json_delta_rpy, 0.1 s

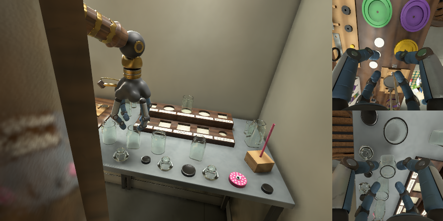R 494 -48 118, 0 0 -100, 75 -66 0, 65, tips 0 -42 179, 42 0 179, 0 42 179, -42 1 179. L 575 355 167, 0 0 -100, -71 -71 0, 59, tips 0 39 179, 40 0 179, 0 -39 179, -39 0 179. Base. Camera -99 -190 493, 88 3 -47, 7 -99 7

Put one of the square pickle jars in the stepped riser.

{"right": {"position": {"x": -0.4, "y": -0.8, "z": -6.8}, "grip": 0.30, "thumb": {"thumb_x": 0.0, "thumb_y": 2.7, "thumb_z": 0.0}, "index": {"index_x": -2.6, "index_y": 0.0, "index_z": 0.0}, "middle": {"middle_x": 0.0, "middle_y": -3.0, "middle_z": 0.0}, "ring": {"ring_x": 2.6, "ring_y": -0.5, "ring_z": 0.0}}}
